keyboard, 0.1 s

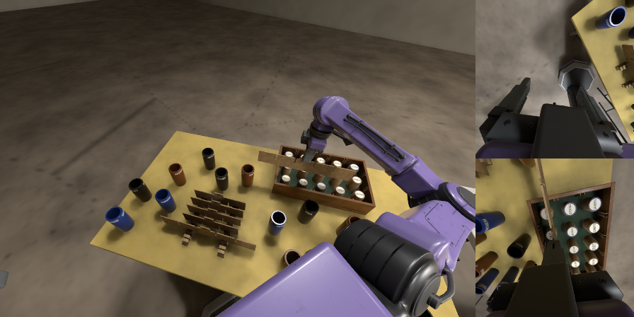R 258 507 446, -3 100 0, 27 0 96, 2. L -489 399 27, 0 100 0, 87 0 48, 94. Base. Head -29 49. Camera 701, 0 75 66, 100 0 0

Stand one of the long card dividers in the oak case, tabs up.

R> d20 f2 w11 x2
